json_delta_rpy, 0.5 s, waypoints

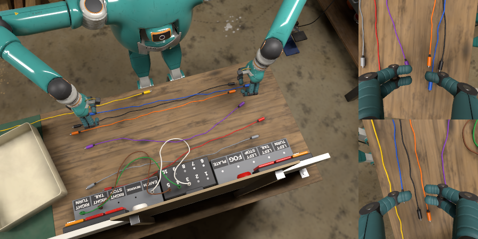R 405 -341 75, 10 21 -97, 99 -15 7, 22, tips 0 -20 130, 12 19 130, -12 19 131. L 455 268 87, 8 -26 -96, -100 -2 -8, 22, tips 0 20 129, 12 -19 131, -12 -19 130. Base. Camera 879 -145 1110, -33 11 -94, 29 96 1

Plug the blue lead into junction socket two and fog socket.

{"right": {"position": {"x": -44.0, "y": -17.9, "z": -47.4}, "rotation": {"roll": -12.2, "pitch": 5.9, "yaw": 3.2}, "index": {"index_x": 0.0, "index_y": -0.4, "index_z": 0.3}, "middle": {"middle_x": 0.0, "middle_y": 0.7, "middle_z": -0.2}}, "left": {"position": {"x": -40.0, "y": 48.8, "z": -56.2}, "rotation": {"roll": 14.6, "pitch": 4.5, "yaw": -3.9}, "thumb": {"thumb_x": 0.0, "thumb_y": 0.1, "thumb_z": -0.1}, "index": {"index_x": 0.0, "index_y": -0.5, "index_z": -0.1}, "middle": {"middle_x": 0.0, "middle_y": 0.7, "middle_z": -0.1}}, "base": {"forward": 0.1, "left": 0.0, "turn_left": 0.0}}
